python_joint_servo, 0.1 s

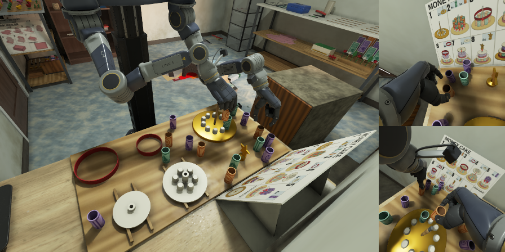R joints -6 68 -65 75 32 -76 66, 537 169 163, -1 26 -96, 98 17 4, 12, tips 15 27 124, 15 64 125, 6 45 63, -10 42 56, -22 41 51. L joints 25 40 -20 82 8 -78 32, 633 298 114, 16 -21 -97, -86 -50 -4, 29, tips 15 -16 124, 15 -77 125, 7 -44 75, -10 -40 66, -21 -39 60. Torso joints 522. Base. Camera 946 -282 607, -60 40 -69, 52 85 5
right.servo_j([-0.113, 1.181, -1.127, 1.310, 0.559, -1.318, 1.157])
right.gripper.move(0.012)
right.move_thumb(0.015, 0.027, 0.124)
right.move_index(0.015, 0.064, 0.125)
right.move_middle(0.006, 0.045, 0.063)
right.move_ring(-0.010, 0.042, 0.056)
right.move_little(-0.022, 0.041, 0.051)
left.servo_j([0.438, 0.705, -0.355, 1.430, 0.143, -1.370, 0.557])
left.gripper.move(0.029)
left.move_thumb(0.015, -0.016, 0.124)
left.move_index(0.015, -0.077, 0.125)
left.move_middle(0.007, -0.044, 0.075)
left.move_ring(-0.010, -0.040, 0.066)
left.move_little(-0.021, -0.039, 0.060)
torso.move(0.522)
base.move(0.000, 0.000, 0.000)

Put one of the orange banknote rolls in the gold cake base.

right.servo_j([-0.112, 1.168, -1.133, 1.308, 0.550, -1.306, 1.158])
right.gripper.move(0.000)
right.move_thumb(0.016, 0.041, 0.120)
right.move_index(0.017, 0.050, 0.121)
right.move_little(-0.021, 0.041, 0.052)
left.gripper.move(0.030)
left.move_ring(-0.010, -0.040, 0.065)
